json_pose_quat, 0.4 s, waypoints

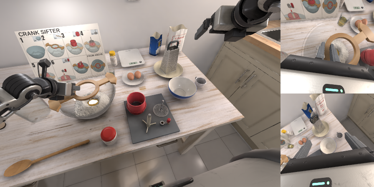R 433 -376 342, 65 -27 -71, -38 -93 0, 110. L 540 167 133, 62 -29 -73, -41 -91 2, 17. Base. Head -16 50. Camera 114 -21 519, 62 -17 -76, -27 -96 0
{"right": {"position": [0.433, -0.376, 0.342], "rotation": [0.074, 0.907, -0.177, 0.375], "gripper": 0.110}, "left": {"position": [0.540, 0.167, 0.133], "rotation": [0.085, 0.910, -0.192, 0.359], "gripper": 0.017}, "base": [0.000, 0.000, 0.000], "head": [-0.274, 0.870]}

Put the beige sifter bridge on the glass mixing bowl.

{"right": {"position": [0.432, -0.376, 0.342]}, "left": {"position": [0.539, 0.168, 0.124], "rotation": [0.085, 0.908, -0.192, 0.363], "gripper": 0.000}}
